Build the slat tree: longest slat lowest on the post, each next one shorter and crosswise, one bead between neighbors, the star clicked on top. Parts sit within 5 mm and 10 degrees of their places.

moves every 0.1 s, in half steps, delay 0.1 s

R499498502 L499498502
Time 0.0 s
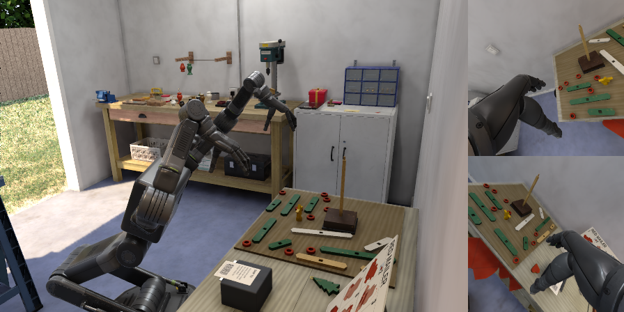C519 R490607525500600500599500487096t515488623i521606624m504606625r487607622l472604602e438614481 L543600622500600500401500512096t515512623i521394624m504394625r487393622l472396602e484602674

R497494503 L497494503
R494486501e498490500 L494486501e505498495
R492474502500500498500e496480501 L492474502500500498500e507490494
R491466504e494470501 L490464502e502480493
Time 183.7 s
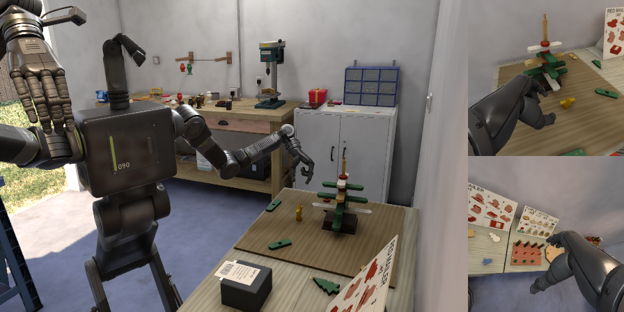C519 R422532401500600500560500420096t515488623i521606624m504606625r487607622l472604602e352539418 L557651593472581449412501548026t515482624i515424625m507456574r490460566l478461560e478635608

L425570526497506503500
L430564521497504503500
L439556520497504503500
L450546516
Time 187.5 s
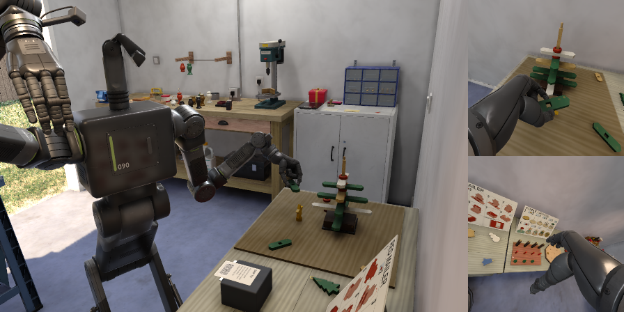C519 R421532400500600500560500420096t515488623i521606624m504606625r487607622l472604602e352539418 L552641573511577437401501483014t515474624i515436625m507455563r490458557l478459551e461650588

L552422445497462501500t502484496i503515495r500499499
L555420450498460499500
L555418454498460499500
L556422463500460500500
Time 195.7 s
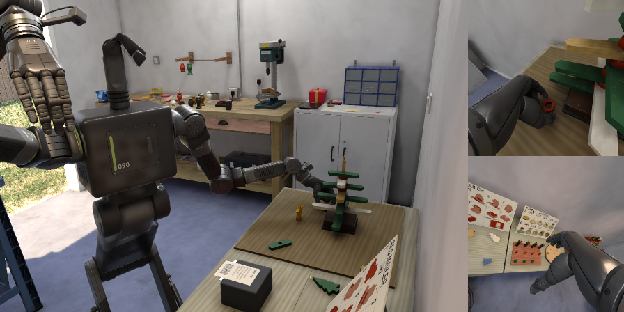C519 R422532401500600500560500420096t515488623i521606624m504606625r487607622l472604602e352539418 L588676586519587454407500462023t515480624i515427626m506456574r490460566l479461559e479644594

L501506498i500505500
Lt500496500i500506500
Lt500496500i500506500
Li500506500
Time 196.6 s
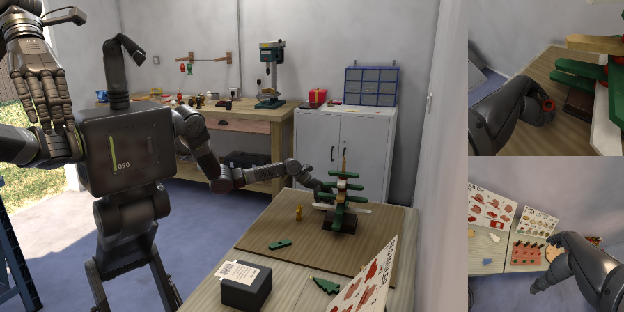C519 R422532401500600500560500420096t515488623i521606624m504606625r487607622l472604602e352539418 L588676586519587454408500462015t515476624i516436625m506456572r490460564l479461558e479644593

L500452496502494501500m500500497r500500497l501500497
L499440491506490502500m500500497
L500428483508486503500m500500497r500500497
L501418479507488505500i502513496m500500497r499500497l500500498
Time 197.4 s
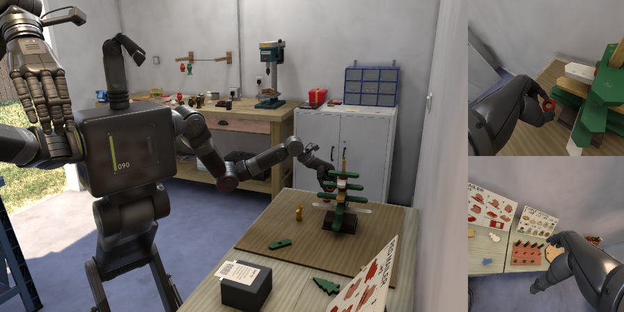C519 R422532400500600500560500420096t515488623i521606624m504606625r487607622l472604602e352539418 L589650582521590462412500453015t515476624i515436625m506456565r490460558l479461553e487640594

L512398474502518501500m500499498r500499499l500499499
L514398473501524503500
L519402473499528502500
L519410473498532499500r500499499l500499499
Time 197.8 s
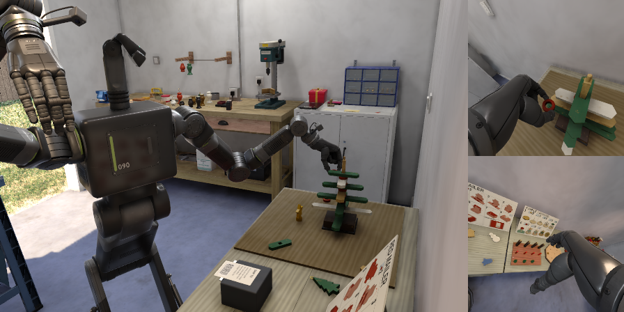C519 R422532401500600500560500420096t515488623i521606624m504606625r487607622l472604602e352539418 L592629577516591462407500462015t515476624i515436625m506455563r490459557l479459551e498631598

L517418472496536499500
L515424471496540499500
L513436471494540498500
L509450469494540500500
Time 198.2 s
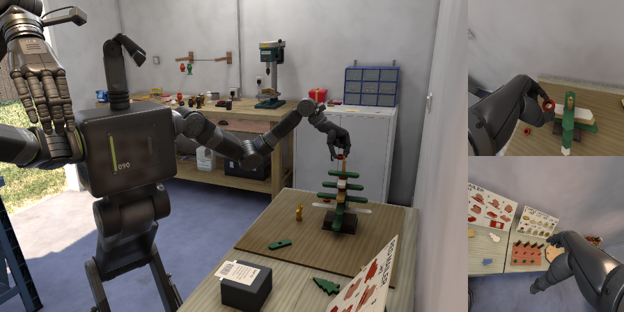C519 R422532400500600500560500420096t515488623i521606624m504606625r487607622l472604602e352539418 L595612571505590457401500487015t515476624i515436625m506455562r490458556l478458551e509619599

L504464467494538500500
L500476466494538500500
L497492467494536500500
L495500468494536500500
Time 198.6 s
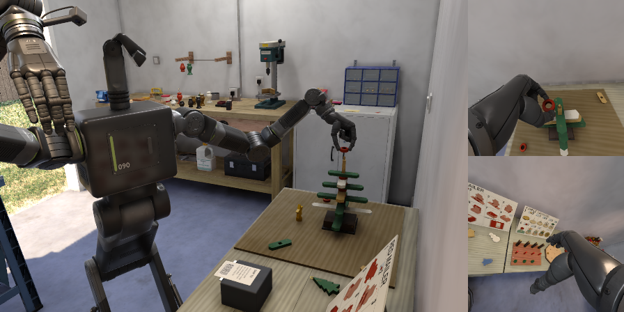C519 R422532400500600500560500420096t515488623i521606624m504606625r487607622l472604602e352539418 L596605565493588454401500515015t515476624i515436625m506455562r490458556l478458551e516611599

L494506475496530500500
L494508481497526501500
L496506488
hold
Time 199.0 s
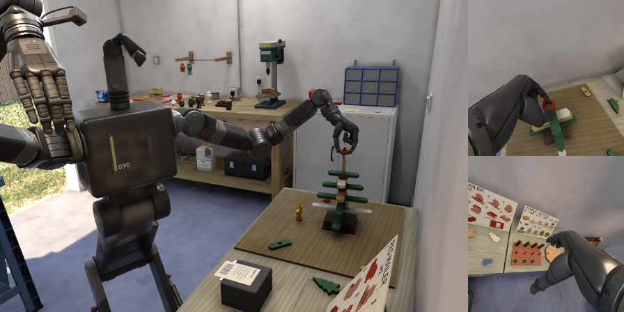C519 R422532400500600500560500420096t515488623i521606624m504606625r487607622l472604602e352539418 L595606559482587454407500537015t515476624i515436625m506455562r490458556l478458551e518608598

L498498499500500500500
hold
hold
L499498497
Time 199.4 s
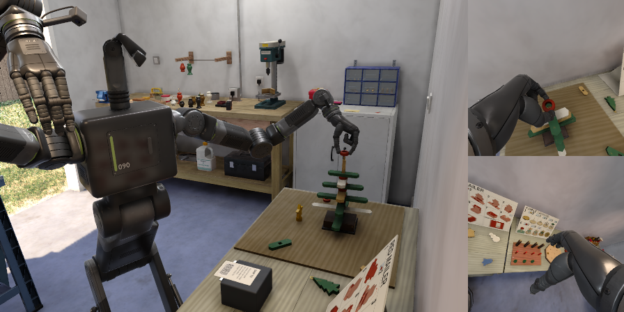C519 R422532400500600500560500420096t515488623i521606624m504606625r487607622l472604602e352539418 L595606559481587454408500539015t515476624i515436625m506455562r490458556l478458551e519608598

L499502497
L500506496
L499508497
L499508497
L498508499
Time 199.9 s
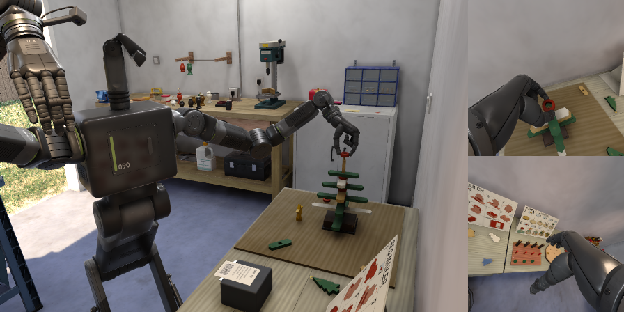C519 R422532400500600500560500420096t515488623i521606624m504606625r487607622l472604602e352539418 L595608558480587454408500539015t515476624i515436625m506455562r490458556l478458551e518608597

L496508499
L498506499
L499506497
L499508497
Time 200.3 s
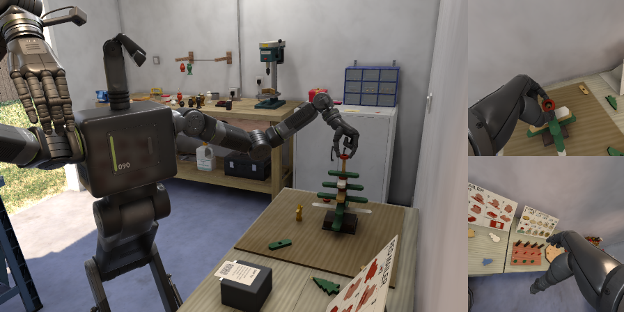C519 R422532400500600500560500420096t515488623i521606624m504606625r487607622l472604602e352539418 L595610559481587454408500539015t515476624i515436625m506455562r490458556l478458551e518610597

L498508499
L498508499
L498506499
hold
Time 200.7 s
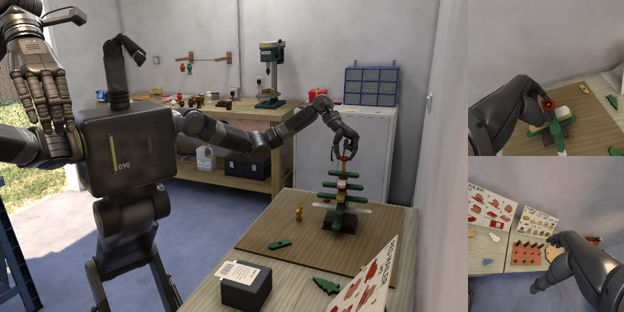C519 R422532400500600500560500420096t515488623i521606624m504606625r487607622l472604602e352539418 L595612559481587454408500539015t515476624i515436625m506455562r490458556l478458551e517611597

hold
hold
L499514497
L499530497
L496546499
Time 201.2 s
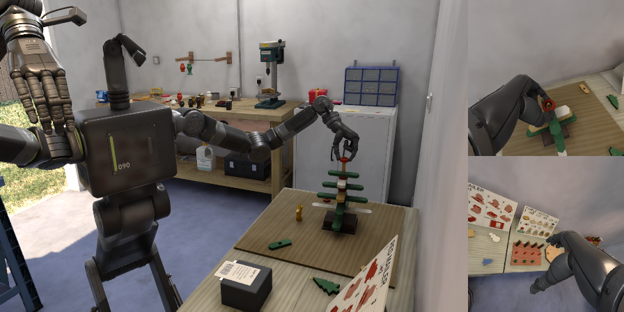C519 R422532400500600500560500420096t515488623i521606624m504606625r487607622l472604602e352539418 L595613558481587454408500539015t515476624i515436625m506455562r490458556l478458551e517612597

L498546499
L498536499
L498518499
L498506499
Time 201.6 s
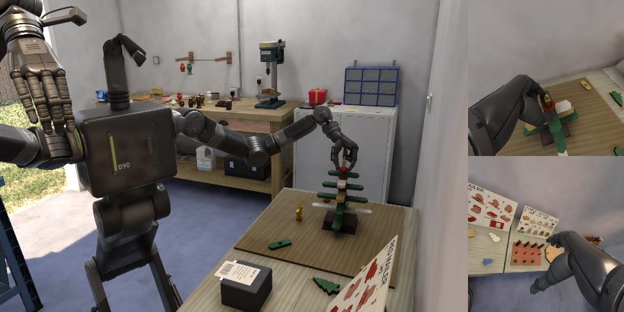C519 R422532400500600500560500420096t515488623i521606624m504606625r487607622l472604602e352539418 L595622558480587454408500539015t515476624i515436625m506455562r490458556l478458551e514617596

hold
L499500497
hold
Lt500490498i502509498r500499500
Lt500497499i501503499
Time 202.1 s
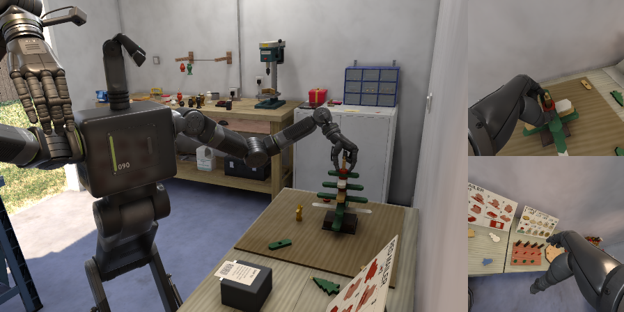C519 R422532400500600500560500420096t515488623i521606624m504606625r487607622l472604602e352539418 L595623558481587454408500539015t516476624i515436625m506455562r490458556l478458551e514617596

L499498497t500501500i500499500r500501500
Lt500501500i499499500r500501500
L498496499t500502500i500498500
L498494499t500502500i500498500
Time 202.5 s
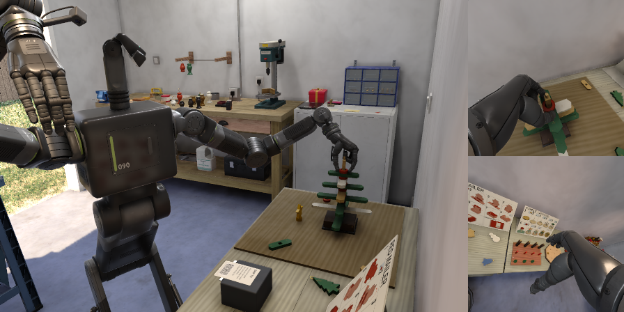C519 R422532400500600500560500420096t515488623i521606624m504606625r487607622l472604602e352539418 L595623558481587454408500539018t516477624i515434625m506455562r490458556l478458551e514617596

L499490502t500506500i500493500m500500502r500500501l500501501
L502480507t500506500i500491500m500501506r500501504l501503503
L505474515t500503500i500493500m500502507l500501504
L508474524m500501508r500501507l500501503
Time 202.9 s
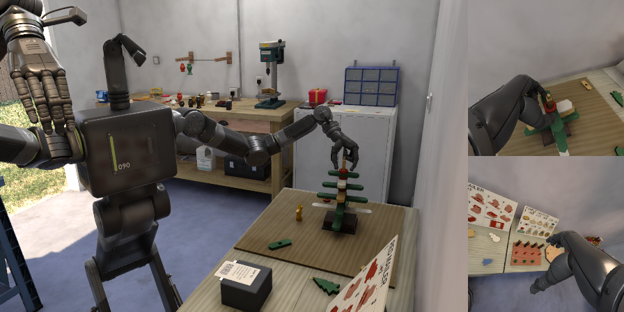C519 R422532400500600500560500420096t515488623i521606624m504606625r487607622l472604602e352539418 L596621560481587454408500539027t516483624i515426625m506456566r490459558l478460552e515616596

L509478533500502500500m500500506l500500506
L499482538500504500500
L486486539500506500500m500500502r500500502
L467492533500508500500r500500502
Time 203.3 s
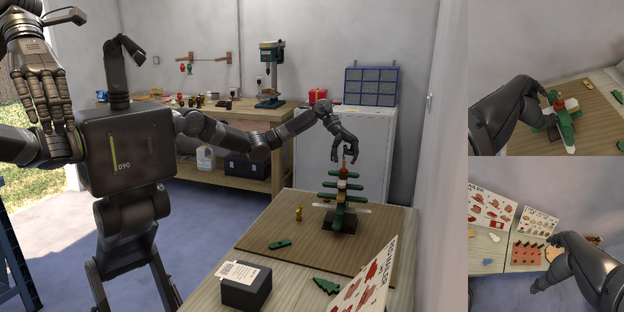C519 R422532400500600500560500420096t515488623i521606624m504606625r487607622l472604602e352539418 L597617567480587454409500541027t516482624i515425625m506457573r490460564l478461559e516611598

L454494526500510500500m500500501
L441500515500514500500
L433506503500516500500e470530512
L428516488502518501500e463534514
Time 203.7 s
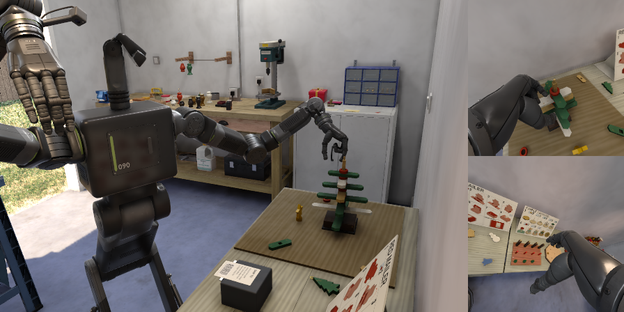C519 R422532400500600500560500420096t515488623i521606624m504606625r487607622l472604602e352539418 L587617572476586456412501548027t516482624i515424625m506457574r490460566l478461559e513615600

L427524478502520501500e456532520
L426534464500522500500e451530524
L429542457499524502500e449528522
L428552448499524502500e452534508
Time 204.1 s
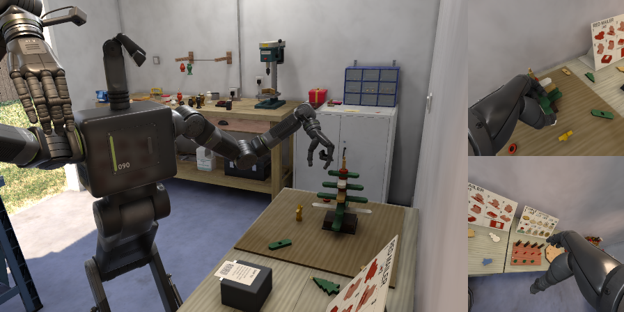C519 R422532400500600500560500420096t515488623i521606624m504606625r487607622l472604602e352539418 L571623567471587460420500560027t516482624i515424625m506457574r490460566l478461559e504622604

L430558440500524500500
L434566435500524500500
L439568435499524502500
L439572433499524502500
